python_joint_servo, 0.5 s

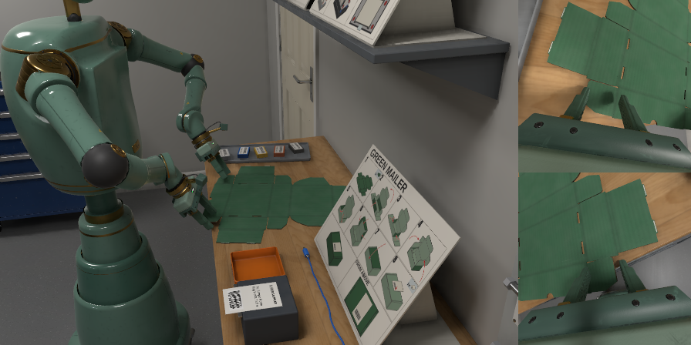R joints 62 45 -111 119 30 -70 -52, 384 -155 24, 52 16 -84, -2 -98 -20, 53. L joints 62 42 -109 118 31 -71 -53, 389 130 26, 52 -19 -83, -2 -98 22, 53. Torso joints 430. Base. Camera 641 -1318 735, -8 89 -44, 100 7 -5
right.servo_j([1.090, 0.794, -1.934, 2.079, 0.521, -1.227, -0.915])
right.gripper.move(0.053)
left.servo_j([1.084, 0.734, -1.911, 2.053, 0.538, -1.232, -0.933])
left.gripper.move(0.053)
torso.move(0.430)
base.move(0.000, 0.000, 0.000)

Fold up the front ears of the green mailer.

right.servo_j([1.119, 0.787, -1.905, 2.132, 0.574, -1.251, -0.899])
left.servo_j([1.125, 0.720, -1.904, 2.105, 0.578, -1.257, -0.896])
